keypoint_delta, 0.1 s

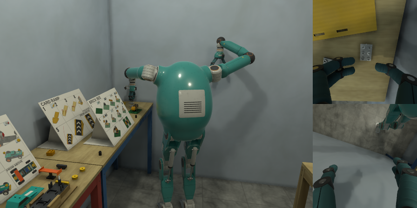R 547 188 1961, -1 100 0, -98 -1 -19, 126, tips 0 -75 146, 12 74 147, -12 74 147. L -230 529 2152, -1 100 0, 21 0 98, 42, tips 0 30 130, 12 -29 130, -12 -29 130. Base. Camera 568, 0 26 97, 100 -2 0

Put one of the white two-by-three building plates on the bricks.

R500500500 L498506501501500505499500496t500500500i500499500m500500500 B500500500
